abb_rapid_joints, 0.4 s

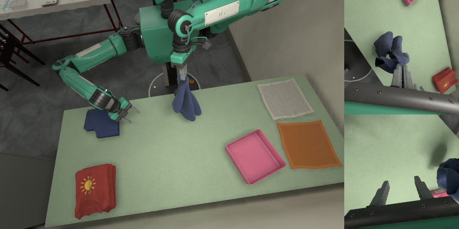R joints 97 63 -83 107 -69 81 -170, 559 -270 202, 7 42 -91, -59 75 30, 59. L joints 141 19 -103 98 121 -86 130, 503 12 404, 29 0 -96, 79 -56 24, 2. Torso joints 480. Base. Camera 916 -61 947, -41 0 -91, 14 99 -6
T_ROB_R: MoveAbsJ [97.0,62.8,-83.0,106.8,-68.9,80.8,-170.2], vmax, fine, tool0;
T_ROB_R: g_MoveTo 59.0;
T_ROB_L: MoveAbsJ [140.8,19.2,-102.5,97.5,121.2,-85.7,129.8], vmax, fine, tool0;
T_ROB_L: g_MoveTo 2.4;
Set_torso [479.7];
Set_base [0.0,0.0,0.0];

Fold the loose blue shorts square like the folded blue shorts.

T_ROB_L: MoveAbsJ [142.5,20.2,-104.2,101.9,123.3,-83.7,145.4], vmax, fine, tool0;
T_ROB_L: g_MoveTo 2.0;
